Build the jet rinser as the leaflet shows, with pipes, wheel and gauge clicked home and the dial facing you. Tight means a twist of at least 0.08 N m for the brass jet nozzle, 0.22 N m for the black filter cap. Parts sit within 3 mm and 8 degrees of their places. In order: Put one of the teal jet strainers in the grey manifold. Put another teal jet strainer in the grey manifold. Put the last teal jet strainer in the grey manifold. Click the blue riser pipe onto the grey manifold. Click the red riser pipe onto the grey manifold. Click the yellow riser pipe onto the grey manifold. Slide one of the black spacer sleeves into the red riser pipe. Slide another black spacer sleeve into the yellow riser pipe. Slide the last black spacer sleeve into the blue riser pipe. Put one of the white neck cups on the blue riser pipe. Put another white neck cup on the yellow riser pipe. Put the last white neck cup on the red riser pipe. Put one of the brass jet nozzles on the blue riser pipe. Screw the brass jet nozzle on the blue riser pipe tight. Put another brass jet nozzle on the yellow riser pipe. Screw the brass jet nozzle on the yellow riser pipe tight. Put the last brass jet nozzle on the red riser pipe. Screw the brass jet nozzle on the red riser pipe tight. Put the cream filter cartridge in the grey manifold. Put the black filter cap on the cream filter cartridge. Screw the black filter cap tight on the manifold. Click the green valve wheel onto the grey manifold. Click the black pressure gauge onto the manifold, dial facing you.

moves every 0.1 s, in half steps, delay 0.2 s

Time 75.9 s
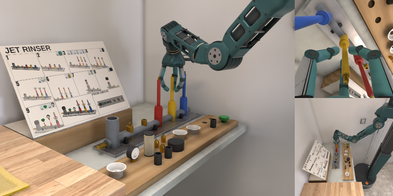C514 R532557541498600498472498404028t500478652i519511652m480512652e566519475

R501424489500498500500
R502452462499494498500
R503478432499488498500
R505502407499484498500
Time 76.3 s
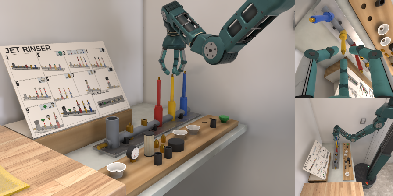C514 R532542540498600499472498404028t500478652i519511652m480511652e563516478

R506516395500482500500
R505526391500482500500
R504530392499484498500
R502532394499486498500
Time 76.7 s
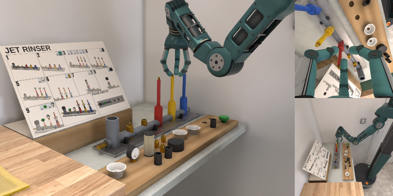C514 R533543518499600499485499401028t500478652i519511652m480511652e567527464

R501536395499486498500
R496538396500486500500
R492540397500488500500
R488542398499490498500
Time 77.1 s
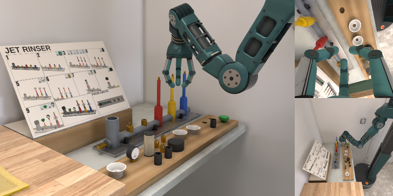C514 R534550496500600499495499400028t500478652i519511652m480511652e573535449

R486546399499494498500
R483548402499496498500
R480550405
R476552406
